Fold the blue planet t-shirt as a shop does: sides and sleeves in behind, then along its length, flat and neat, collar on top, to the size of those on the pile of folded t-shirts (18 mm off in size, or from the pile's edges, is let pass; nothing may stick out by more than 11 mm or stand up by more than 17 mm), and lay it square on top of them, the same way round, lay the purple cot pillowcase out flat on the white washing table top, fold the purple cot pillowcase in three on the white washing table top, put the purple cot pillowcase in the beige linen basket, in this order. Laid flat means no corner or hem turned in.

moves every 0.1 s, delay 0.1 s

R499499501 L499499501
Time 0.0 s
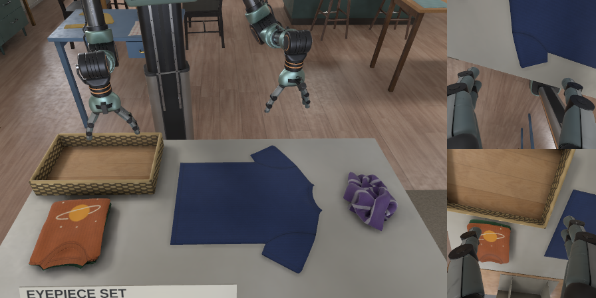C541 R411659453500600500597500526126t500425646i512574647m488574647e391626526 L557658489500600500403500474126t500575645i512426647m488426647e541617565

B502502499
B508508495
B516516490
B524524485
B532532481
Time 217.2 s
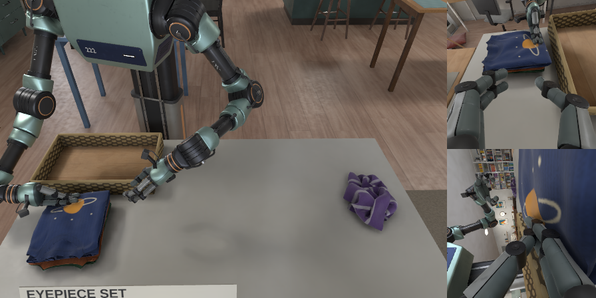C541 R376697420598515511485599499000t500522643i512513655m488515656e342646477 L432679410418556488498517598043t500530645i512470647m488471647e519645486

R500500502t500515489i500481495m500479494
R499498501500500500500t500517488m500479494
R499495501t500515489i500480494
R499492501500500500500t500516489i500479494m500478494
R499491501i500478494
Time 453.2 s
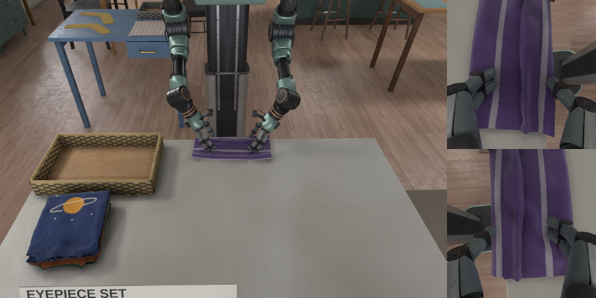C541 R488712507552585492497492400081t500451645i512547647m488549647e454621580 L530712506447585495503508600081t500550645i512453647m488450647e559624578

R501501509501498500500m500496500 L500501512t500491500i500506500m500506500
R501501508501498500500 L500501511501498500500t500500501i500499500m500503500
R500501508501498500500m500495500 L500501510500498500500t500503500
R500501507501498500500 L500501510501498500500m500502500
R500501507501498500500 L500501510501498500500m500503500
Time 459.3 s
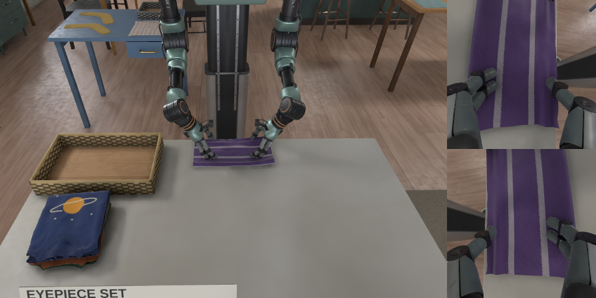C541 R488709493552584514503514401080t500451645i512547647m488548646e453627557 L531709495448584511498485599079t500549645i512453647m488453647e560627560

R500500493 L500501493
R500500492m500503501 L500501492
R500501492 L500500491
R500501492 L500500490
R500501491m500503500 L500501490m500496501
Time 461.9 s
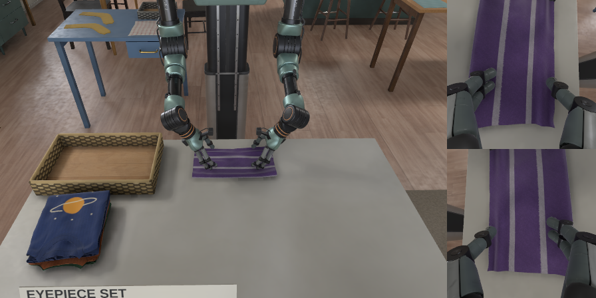C541 R489707479552585512503513401082t500451645i512547647m488552647e453627544 L531707479448585510497486599081t500549645i512453647m488448647e561627546

R500485502497500500500m500496500 L500485503497500501500
R500486502497500500500 L500486501497500501500m500503500
R500487501498500500500 L500488501497500500500m500502500
R500489501498500500500 L500489501
R500491500498500500500 L500491502498500500500
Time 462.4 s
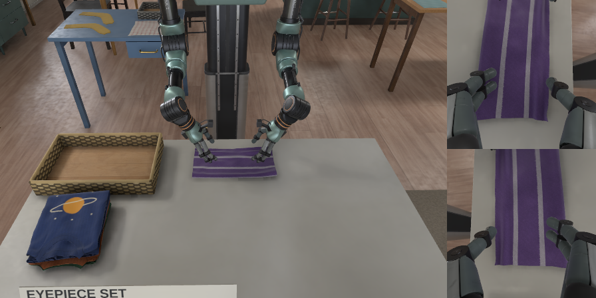C541 R489700479552585509503508400080t500451645i512547647m488548647e454627550 L531700480448585506497492600079t500549645i512453647m488452647e560627552

R500495501 L500494501
hold
R500499501
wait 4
L500500500
hold
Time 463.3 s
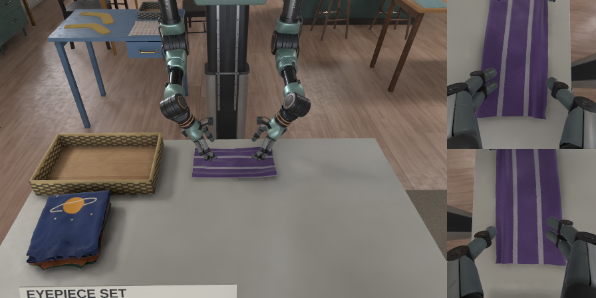C541 R489698479552585508503507400080t500451645i512547647m488548647e454627551 L531698480447585504497493600079t500549645i512453647m488452647e560627554

hold
L500499501
hold
R497500501499500501500t500497500i500503500m500503500 L503500501500500499500t500503500i500497500m500497500
R492500499498500502500 L509500499499500497500
R487501497498500503500 L514501497498500496500i500497500
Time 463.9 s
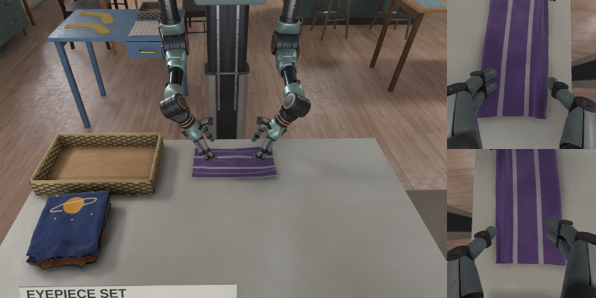C541 R488698479552585508503507400080t500451645i512547647m488548647e454627551 L531699480447585504497493600079t500549645i512453647m488452647e560627554

R483502496498500504500t500499500m500501500 L517501497498500495500
R481502496497501506500 L519502496497501495500
R482502497497501506500 L519503496497501494500
R484503497496501507500 L517504497497501493500
R486504497496500507500 L515503498497501493500
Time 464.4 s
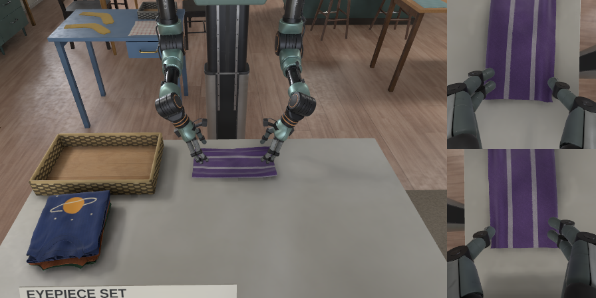C541 R480700477544590503502503400085t500448645i512550647m488550647e450627552 L540700477455589501498497600085t500552645i512450647m488450647e564627554

R490504498496500507500 L511504499497501493500
R494505500497500505500 L506505500497500494500
R498505501498500503500 L501505501498500496500
R499506501 L500505501498500498500
R500506501499500501500 L500506501
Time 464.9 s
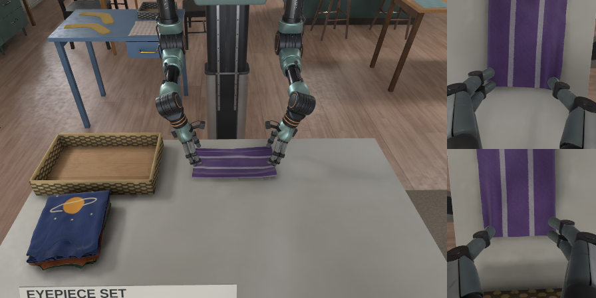C541 R475702476536593498501498400085t500448645i512550647m488550647e451627554 L545702476464593498499502600085t500552645i512450647m488450647e563627555

R500506501 L500506501499500500500
R500505502499500500500 L500506501
R500505501 L500506502
R500505502499500500500 L500505501499500500500
R500504501 L500504501
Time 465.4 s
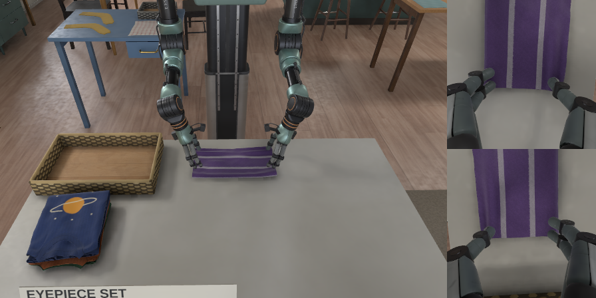C541 R475706476535594497501496400085t500448645i512550647m488550647e451627554 L545706477465594496499503600085t500552645i512450647m488450647e563627555

R500503502 L500503502
hold
hold
hold
R500500501t500492500i500508500m500508500 L500500501t500508500i500492500m500492500
R500501501t500484500i500517500m500516500 L500501501t500516500i500484500m500484500
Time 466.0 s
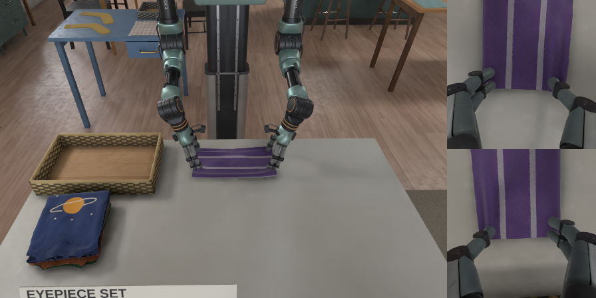C541 R475707476535594496501496400085t500448645i512550647m488551647e451627554 L545708477465594496499504600085t500552645i512450647m488449647e563627555

R500502501i500516500m500516500 L500502501i500484500m500484500
R500502501t500489500 Lt500511500
R500502501 L500502501
R500502501 L500502501
R500502501t500501500 L500502502t500499500
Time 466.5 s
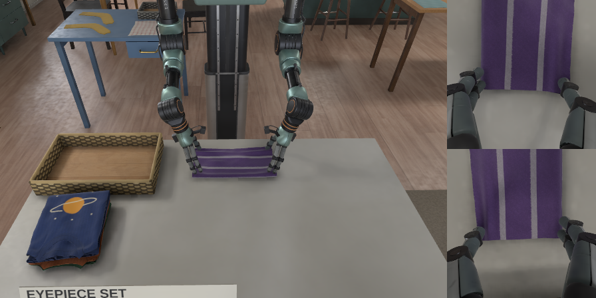C541 R475709476535594496501496400119t500431646i512567647m488567647e451627553 L545709477465594496499504600119t500569646i512433647m488433647e563627554

R500502501t500501500 L500501501t500499500
R500502501501500500500 L500502501501500500500
R499502502 L500502501
R499501501 L500502501
R500502501 L500502501
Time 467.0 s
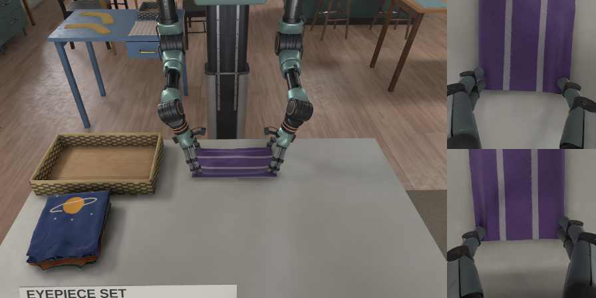C541 R475710476535594497501497400119t500432646i512567647m488568647e451627552 L545710477465594497499503600119t500568646i512433647m488432647e563627553

R500502501 L500502501
R500503501 L500503501
R500503501 L500503501
R500503501 L500503501
R500502500 L500502501
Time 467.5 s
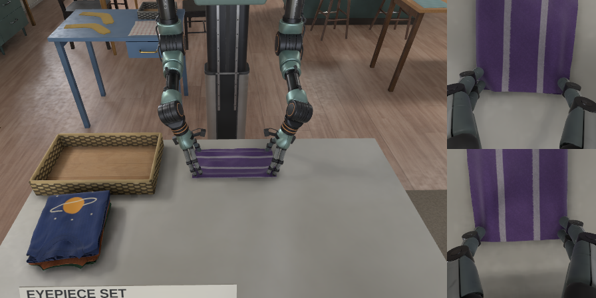C541 R475712477535594497501497400119t500432646i512567647m488568647e451627552 L545712477465594496499503600119t500568646i512433647m488432647e563627553

R500502501 L500502501
hold
hold
hold
R500499501 L500499501m500501499
R500496501 L500496501
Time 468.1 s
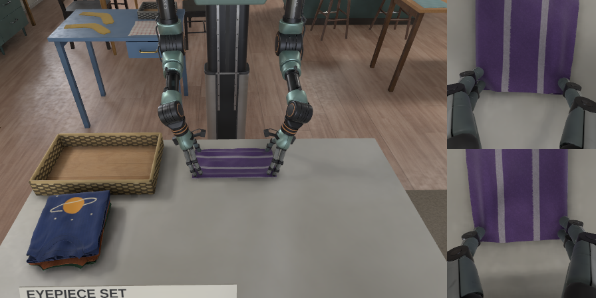C541 R475712476535594497501497400119t500431645i512567647m488568647e451627551 L545712477465594497499503600119t500569645i512433647m488432647e564627552

R500493501m500499500 L499493501
R500491501 L499491502m500499500
R500491501 L500491502
R500492502m500501500 L500492501
Rm500501500
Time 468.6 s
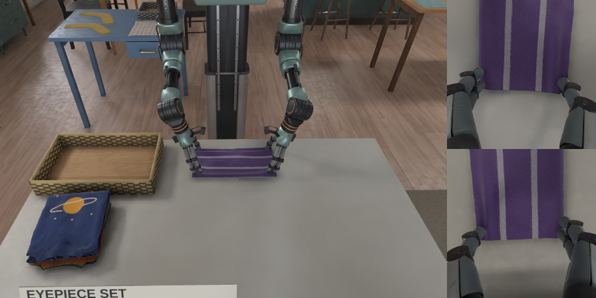C541 R475709476535594497501496400118t500432646i512567647m488567647e451627553 L545709477465594496499503600119t500568646i512433647m488432646e563627554

hold
hold
R500499500
hold
hold
R500497501t500509500i500492500m500492500 L500497501t500492500i500508500m500509500
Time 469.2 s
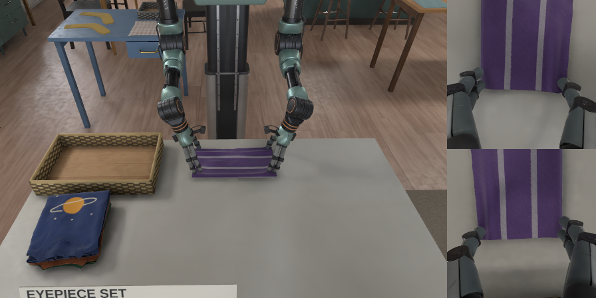C541 R475708476535594497501497400119t500432646i512567647m488568647e451627553 L545708477465594497499503600119t500568646i512433647m488432646e563627554

R500495501t500512500i500489500m500488500 L500495501t500488500i500511500m500513500
R500494501t500511500i500489500m500489500 L500494501t500489500i500511500m500513501
R500494501t500507500i500489500m500489500 L500493501t500493500i500511500m500513501
R500493500t500504500i500489500m500489500 L500493501t500495500i500511500m500513500
R500492500t500504500i500489500m500489500 L500493500t500496500i500511500m500511500
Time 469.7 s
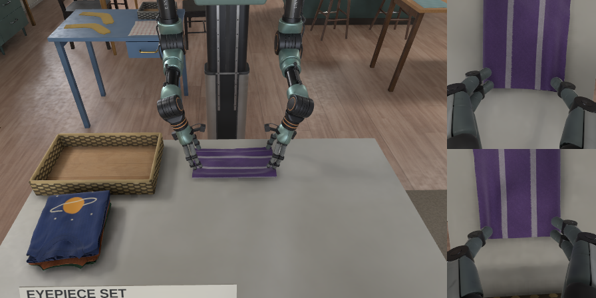C541 R475706477535594497501497400092t500444646i512553647m488554647e451627554 L545706477465594497499503600091t500556646i512447647m488448647e563627555

R500492500t500506500i500489500m500489500 L500492499t500494500i500511500m500511500
R500492500t500507500i500489500m500489500 L500491499t500493500i500511500m500505500
R500492499t500509500i500495500m500495500 L500492500t500491500i500505500m500505500
R500492499t500509500i500495500m500495500 L500492499t500491500i500505500m500505500
R500492498t500509500i500497500m500496500 L500492499t500491500i500504500
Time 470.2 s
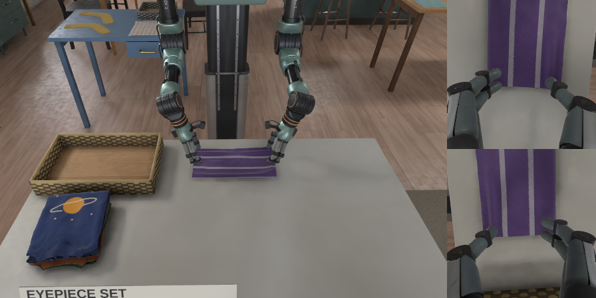C541 R475703476535594497501496400070t500452646i512539647m488540647e451627555 L545703477465594496499503600071t500548646i512460647m488459647e563627555

R500492498t500503500i500499500m500499500 L500492498t500502500i500501500m500501500
R500492497t500501499i500495499m500495499 L499492497t500498499i500506499m500505499
R501492497499500501500t500503500i500499500m500499500 L499492496499500499500t500497500i500501500m500501500
R501492496i500498500m500498500 L499493496499500498500i500502500m500502500
R501493495499500501500t500509499i500495499m500495499 L499493495500500497500t500492499i500505499m500505499
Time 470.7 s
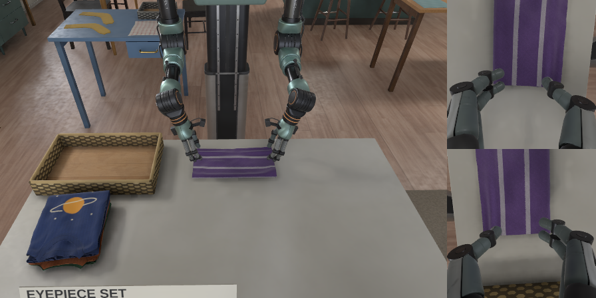C541 R475698474534594496501496400059t500460646i512536646m488536647e452627554 L545699475466594496499504600058t500540646i512465647m488465647e563627555

R501494492500500501500t500502500i500501500m500501500 L499493492500500496500t500499500i500501500m500501500
R501494491500500502500i500501500m500501500 L499493490500500496500t500499500i500498500m500498500
R501494490 L499494489500500497500
R501494489499500502500 L499495489500500497500
R502495489 L499495489500500497500i500499500m500499500
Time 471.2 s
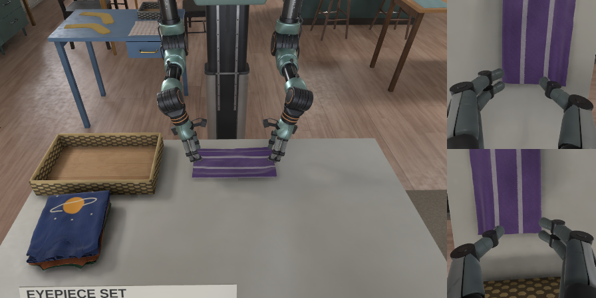C541 R476696469532595496501496400055t500463646i512535646m488535646e453627551 L545696470471596496499504600055t500537645i512464647m488465647e559627551

R502495490 L498495489500500497500
R502495490500501501500 L498496489500500497500
R501496490 L498496489
R501497491499500501500 L499497491499500498500
R501498493 L499497493499499498500
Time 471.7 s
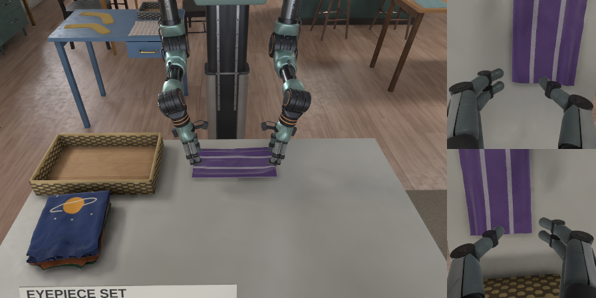C541 R476694464530595496501495400055t500463646i512535646m488535646e455627546 L544694464476597496499504600056t500537646i512464647m488464647e557626545

R501498496 L499498496
hold
hold
hold
hold
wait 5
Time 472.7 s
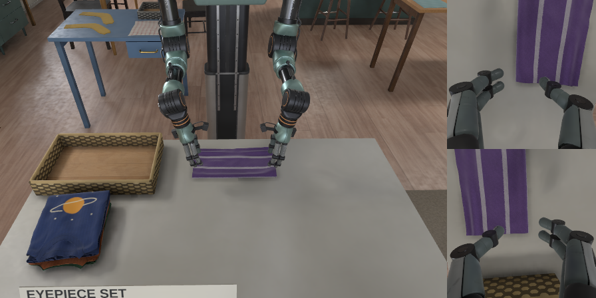C541 R477693462530595495501494400055t500463646i512535646m488535646e455626544 L544694462477597495498505600056t500537646i512464647m488464647e556626544

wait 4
R500502501 L500502501
R500505501 L500505501
R500507501 L501507501
R500508500 L500508501
R500510501 L500509501
R500511501 L500511501
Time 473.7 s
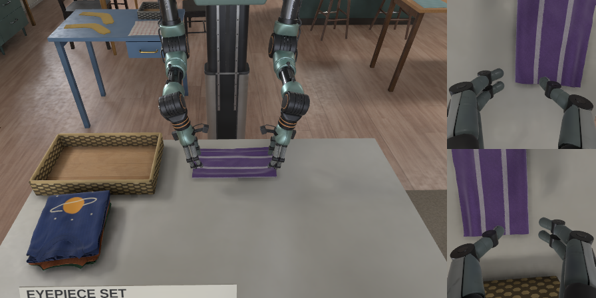C541 R477696462530595495501494400055t500463646i512535646m488535646e455626543 L544697462477597495499505600056t500537646i512464647m488464647e556626543

R500511501 L500511500
R500511500 L500512501
R500512500 L500512501
R500512501 L501512501
R500511501 L500511501
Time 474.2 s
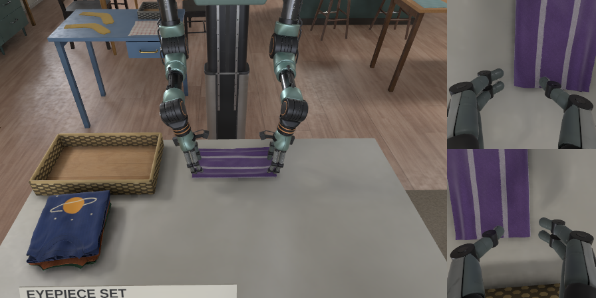C541 R477703462530595495501494400055t500463646i512535646m488535646e454626542 L544703462477597495498505600056t500537646i512464647m488464647e557626542

R500510501 L500511501
R500510501 L500510501
R499509501 L500509501
R499508501 L500507501
R500506500 L500506501
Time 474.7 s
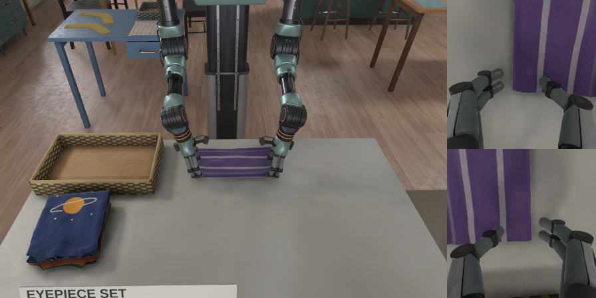C541 R477708462530595495501494400055t500463646i512535646m488535646e454626540 L544708462477597495498504600056t500537646i512464647m488464647e558625540

R500503500 L500503501
hold
hold
hold
R500502501 L500503501
R500505501 L500505501
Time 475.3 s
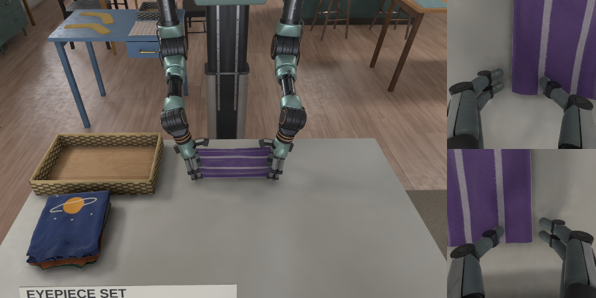C541 R477711462530595495501494400055t500463646i512535646m488535646e454626539 L544711462477597495498505600056t500537646i512464647m488464647e558625539

L500504501
R500501501
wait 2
R500501501 L500501501
L500502501
R500501501
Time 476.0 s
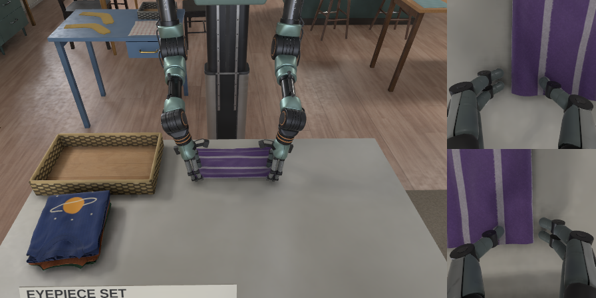C541 R477712462530595495501495400055t500463645i512535646m488535646e453626538 L544712462477597495498504600056t500537645i512464647m488464647e558625538

Rt500499500
Lt500501500
hold
hold
R500501501499500501500
R500501501498500501500 Lt500500501
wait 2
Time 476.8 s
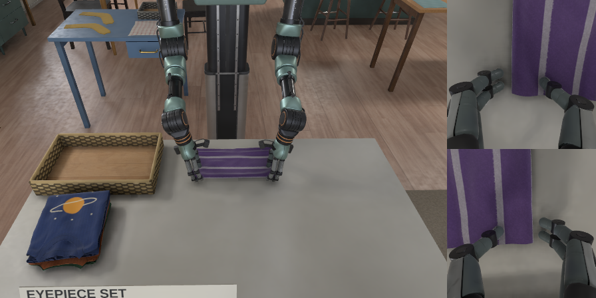C541 R477712462529596494501494400056t500462645i512535646m488535646e454626538 L544712462477597496498504600056t500537645i512464647m488464647e558625538

hold
R500502503t500505500i500495500m500495500 L500502502t500495500i500505500m500505500
R500502504499500500500 L500502504
R500502505i500495500m500495500 L500502505t500495500i500505500m500505500
R500502505498500500500t500505500i500495500m500495500 L500502505t500495500i500505500m500505500
R500502504i500495500m500495500 L500502504t500495500i500505500m500505500
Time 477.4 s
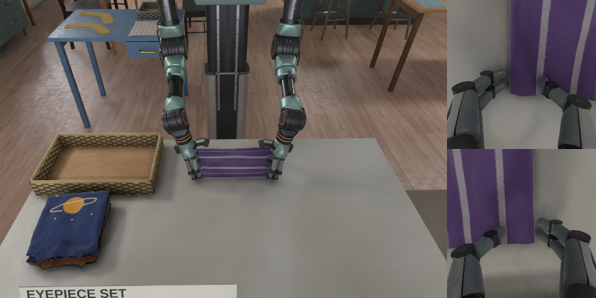C541 R477712463529596494501493400048t500466645i512531647m488531647e454626539 L544712463477597496498504600048t500533645i512468647m488468647e558625539

R500502504498500500500t500504501i500495500m500495500 L500502504498501500500t500495500i500505500m500505500
R500502504498500500500t500504501i500495500m500495500 L500502504t500495500i500505500m500505500
R500502505498500500500i500495500m500495500 L500502505i500505500m500505500
R500502505497500500500t500504500i500495500m500495500 L500502504498500499500t500496500i500505500m500505500
R500502504t500504500i500495500m500495500 L500502504t500496500i500505500m500505500
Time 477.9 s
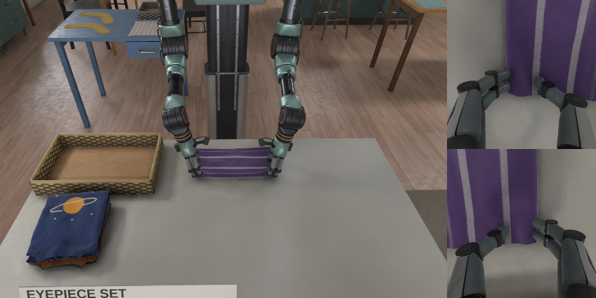C541 R477712464529595492501491400035t500473645i512524646m488525647e454626542 L544712465477597495499505600035t500527645i512475647m488475647e558625541

R500502505497500500500t500504500i500495500m500495500 L500502505498500500500t500496501i500505500m500505500
R500502504497500500500t500503501i500495500m500495500 L501502505498500500500i500505500m500505500
R500502505497500500500t500503501i500495500m500495500 L501502505498500500500t500497501i500505500m500505500
R500502505497500500500t500503501i500495500m500495500 L500502504498500500500t500496500i500505500m500505500
R500502505496500500500t500504501i500495500m500495500 L500502505497500500500t500496500i500505500m500505500
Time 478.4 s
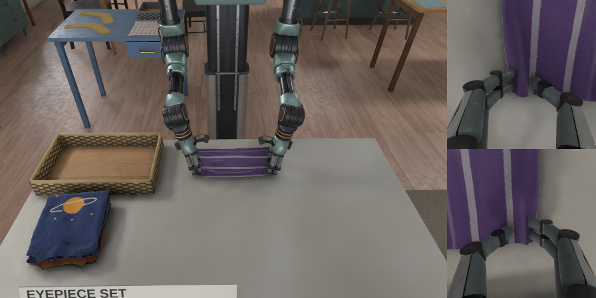C541 R476712466529595488501487401022t500479645i512517647m488518647e454627546 L544712466477597492499508600023t500521645i512482647m488482647e558626545

R500502505495500500500t500504501i500495500m500494500 L500502505497500500500t500496501i500505500m500505500
R500503505494500500500t500504501i500495500m500494500 L500502505496500499500t500497501i500505500m500505500
R500503505494500500500t500504500i500495500m500494499 L500502505496500499500t500497501i500506500m500505500
R500503506494500500500t500504500i500495500m500493499 L500503505495500500500t500496501i500506500m500506500
R501503505495500500500t500504500i500494500m500493499 L500503505494500500500t500496501i500506500m500506500
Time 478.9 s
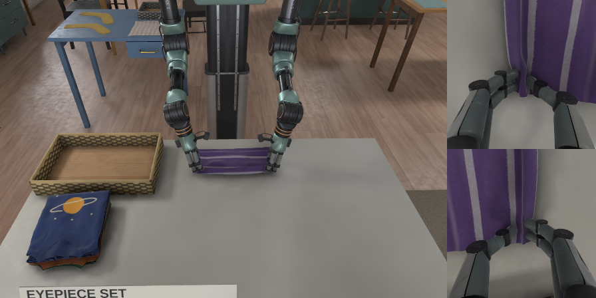C541 R476712468529594480501479402010t500486645i512511647m488514647e454627553 L544712468478597487499513599010t500515645i512488647m488488647e557626549

R501503504t500504500i500494499 Lt500496500i500506499m500507499
Rt500504501i500494500m500498499 Lt500501500i500507499m500508499
R500503502t500504501i500494500 Li500507499m500504498
Rt500505500i500494499 Li500507499
Rt500502499i500496498m500495499 Lt500498500i500503499m500506498
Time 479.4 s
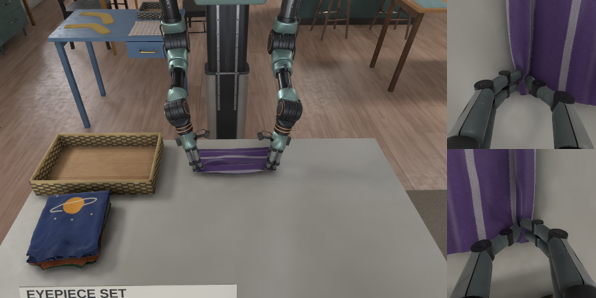C541 R477712469529593476501475403002t500491646i512506648m488512648e455627556 L544712469478596482499518598004t500513645i512493648m488491648e557627553

Rt500507497i500492496m500491497 Lt500494498i500505497m500509497
Rt500510495i500489495m500487496 Lt500490496i500508495m500512495
Rt500512495i500488495 Lt500489496i500510495m500513495
Rm500488495 Lt500489496
Rt500511495
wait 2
R500502503 L501501502500500500500
R500500503502500500500 L501500502
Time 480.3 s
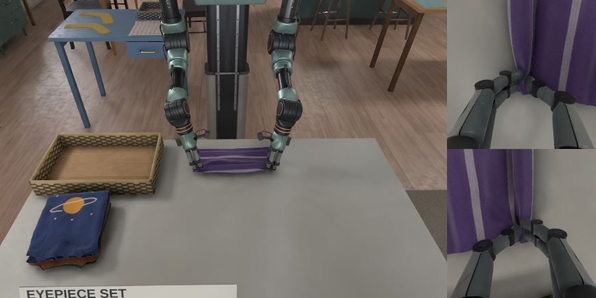C541 R477712468530592476501474403000t500492645i512506648m488511647e455627556 L544712469478596482499518598003t500513645i512494647m488492648e557627553

R500498503503500500500 L500497502
R500495502503500500500 L500495503
R500492502503500500500 L500492503499500500500
R500489502503500500500 L500490502
R500488501503500500500 L500488502500500501500
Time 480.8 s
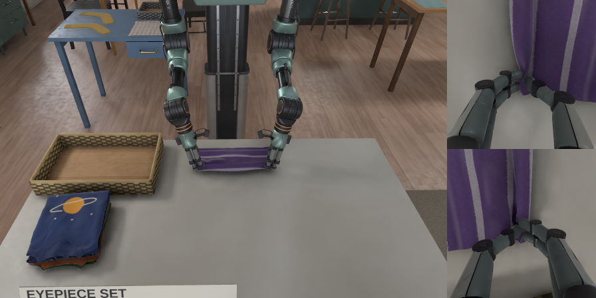C541 R477710469530593480501479402000t500492645i512504647m488508646e455627555 L544710469477596481499519598002t500513645i512494647m488492648e556627555

R501487501503500500500 L500487502
R501487502502499499500 L500487503501500501500
R501486503502499499500 L499486504502500500500
R500486504503500499500 L499486504503500500500
R500486504 L499486504
